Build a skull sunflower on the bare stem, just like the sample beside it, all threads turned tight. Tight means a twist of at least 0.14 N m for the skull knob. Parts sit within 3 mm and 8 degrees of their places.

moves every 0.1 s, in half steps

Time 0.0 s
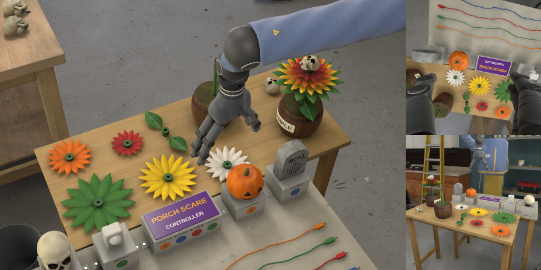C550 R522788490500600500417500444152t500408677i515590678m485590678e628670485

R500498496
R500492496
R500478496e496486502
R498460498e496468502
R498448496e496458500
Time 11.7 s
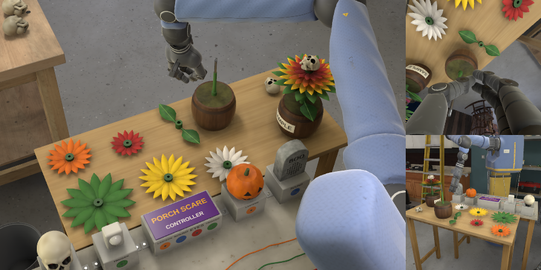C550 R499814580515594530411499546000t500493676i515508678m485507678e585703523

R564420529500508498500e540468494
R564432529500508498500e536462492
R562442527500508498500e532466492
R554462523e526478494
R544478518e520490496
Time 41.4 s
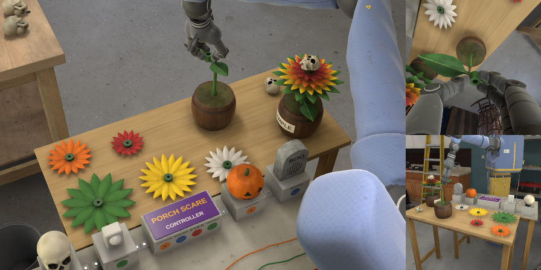C550 R513799587517594529414499551014t500482676i515519678m485518678e595696521

R544474514e518486496
R530488508e512496498
R512492502
R502496498502502498500
R500496496
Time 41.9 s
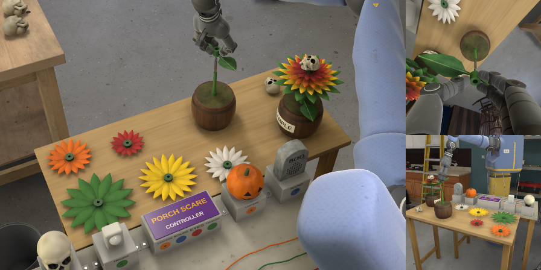C550 R518798590518594529415500553014t500482676i515519678m485518678e599694521

hold
Rt500502500i500497499m500497499
hold
R500498496500502502500
R498502496500516506500
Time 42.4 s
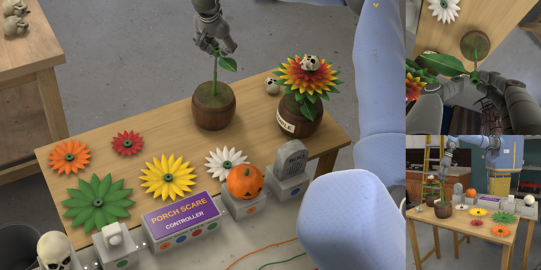C550 R518798589518594529416499554014t500482677i515519678m485518677e599694521

R498506498502526510500
R498508498502520506500
R500508496
R500508496
R502514496
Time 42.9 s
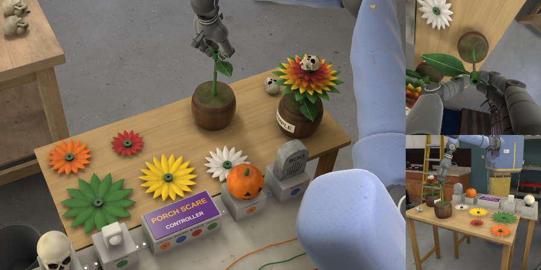C550 R518801590518594528423496564014t500482677i515519678m485518677e598696521

R502520496
R502526496
R500534496e494514502
R500542496e488518504
R500542496e488520504
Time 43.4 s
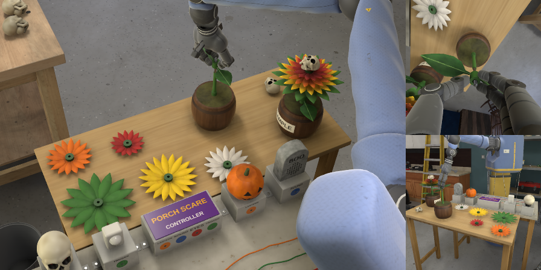C550 R518811589518594528423496564014t500482677i515519678m485518677e596699522

R500536496e492514502
R502528496
R502520496
R500518496500500502500
R500524496
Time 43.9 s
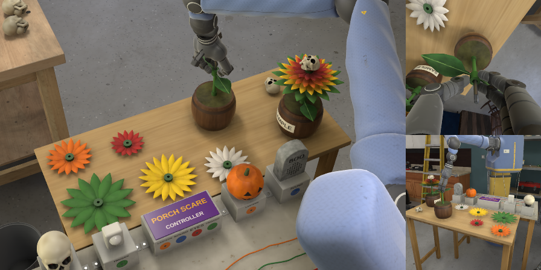C550 R518819589517595527423496564014t500482677i515519678m485518677e595702522

R500538496
R500548496502500500500
R500552496
R500550496
R500544494
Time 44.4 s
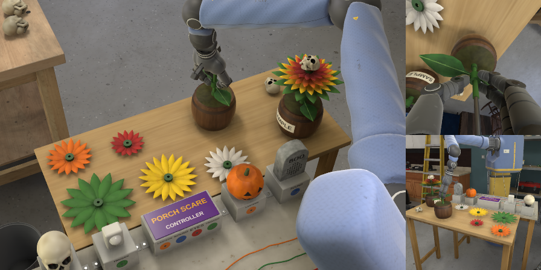C550 R518833589518594528423496564014t500482677i515518678m485518677e593707523

R500536494e492536504
R502524496e492532504
R502516496e492518502
hold
R500498494
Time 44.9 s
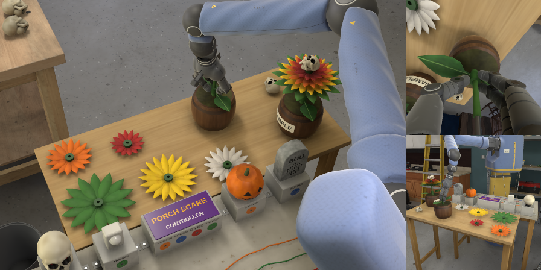C550 R518838589518594528423495564014t500482677i515518677m485518678e592711524

hold
hold
Ri500499500m500498500
Rt500501500m500499500
Rt500499500i500501500m500501500
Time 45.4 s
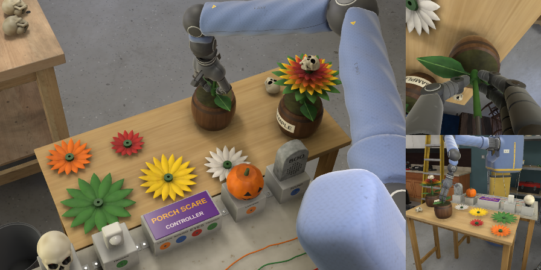C550 R518838589518594528423495564015t500482677i515519678m485519678e592712524

Rt500497500i500502500m500502500
Rt500496500i500504500m500504500
Rt500494500i500505500m500505500
Rt500492500m500506500
Rm500504500
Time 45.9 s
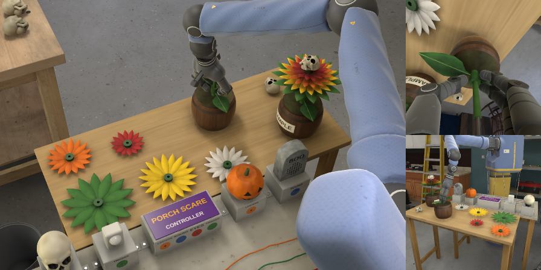C550 R518839589517594528423495564027t500475677i515524678m485525678e592712524

R502496498t500497500m500501500
Rt500501500
R500494498t500501500
R500482496
R500470496500498500500
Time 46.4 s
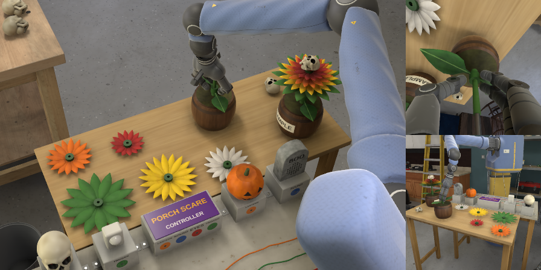C550 R518837589517594528423495563028t500474677i515524678m485525678e592711524

R502456498500492500500
R502444500498486500500
R502426500490476506500
R502412500480470510500e540478494
R506404502470468512500e526472494
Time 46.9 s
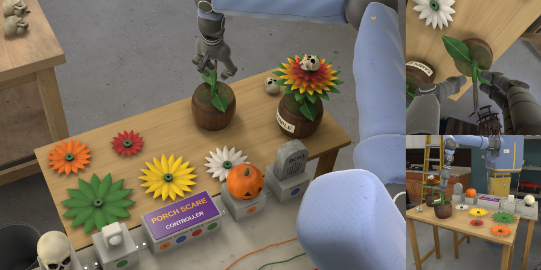C550 R518819590508597521412497547028t500474677i515524678m485525678e602707522

R500402504466468512500
R500418504468472508500
R498436502474478506500
R498464498486488502500
hold
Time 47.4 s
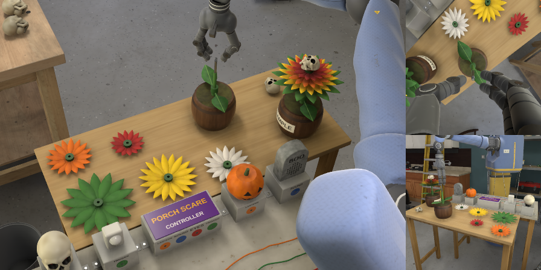C550 R517804590500600500405499530028t500474677i515524678m485525678e601701522

hold
R502496496500500500500
hold
hold
R500512496506510498500
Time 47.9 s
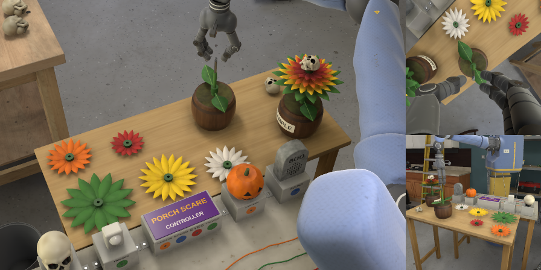C550 R517804590500600501405500531028t500474677i515524678m485525678e601701522

R500528494514518494500
R500546494522528490500
R498556492526536488500
R498568492530540484500e454516506
R496574492530542480500e426514505
